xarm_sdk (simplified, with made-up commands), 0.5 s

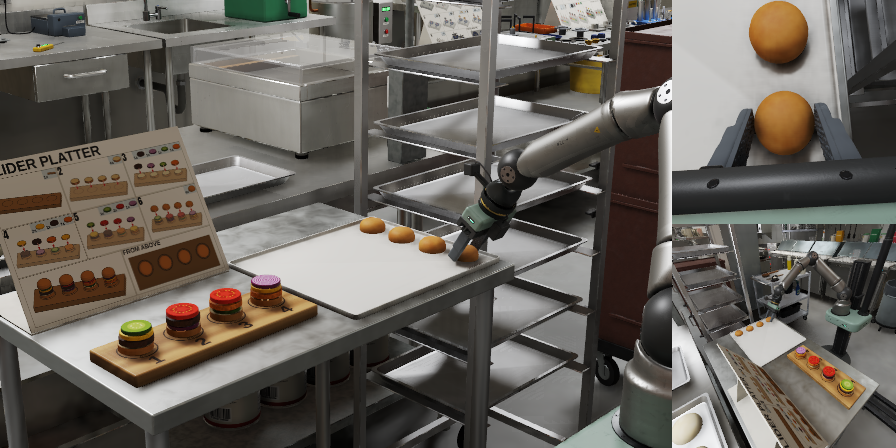R 627 -251 25, 53 0 -85, 0 -100 0, 52. Camera -555 1243 725, 68 -66 -32, -69 -72 0
arm.set_servo_cartesian([627.3, -251.1, 24.9, 179.8, -31.9, 0.1])
arm.set_gripper_position(405)

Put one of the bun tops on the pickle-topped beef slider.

arm.set_servo_cartesian([628.4, -251.1, 48.3, 179.8, -31.9, 0.1])
arm.set_gripper_position(399)
